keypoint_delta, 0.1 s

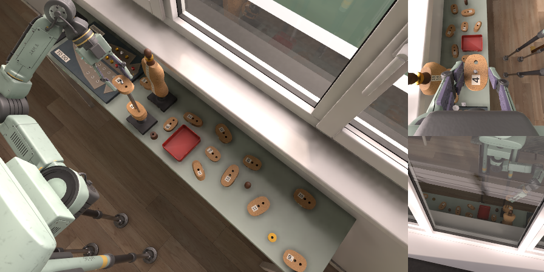R -299 704 513, 42 84 -33, -68 6 -73, 52. Base. Camera 1006, -2 92 40, 100 2 0

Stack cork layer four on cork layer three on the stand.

R505532500490504496498500504 B500500500
